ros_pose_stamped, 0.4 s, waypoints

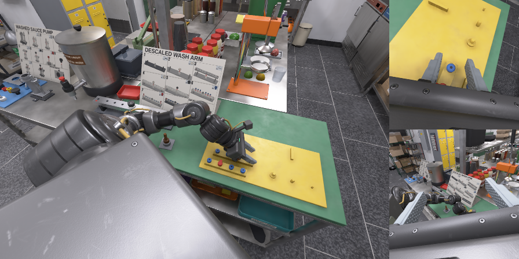R 325 11 581, 20 97 -10, 97 -19 15, 110. L 502 192 68, 52 -56 -65, -73 -68 0, 43. Base. Head 50 49. Camera 100 60 631, 42 50 -75, 76 -64 0
right_pose: {position: {x: 0.3250, y: 0.0114, z: 0.5807}, orientation: {x: -0.540, y: -0.510, z: -0.549, w: 0.383}}
right_gripper: {position: 0.1100}
left_pose: {position: {x: 0.5016, y: 0.1923, z: 0.0684}, orientation: {x: 0.833, y: -0.362, z: 0.384, w: 0.167}}
left_gripper: {position: 0.0434}
base: {forward: 0.0000, left: 0.0000, turn_left: 0.000}
head: {pan: 0.870, tilt: 0.852}

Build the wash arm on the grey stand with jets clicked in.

right_pose: {position: {x: 0.3253, y: 0.0114, z: 0.5806}, orientation: {x: -0.540, y: -0.510, z: -0.549, w: 0.383}}
left_pose: {position: {x: 0.5021, y: 0.1928, z: 0.0513}, orientation: {x: 0.833, y: -0.362, z: 0.384, w: 0.167}}
left_gripper: {position: 0.0324}
base: {forward: 0.0003, left: 0.0000, turn_left: 0.000}
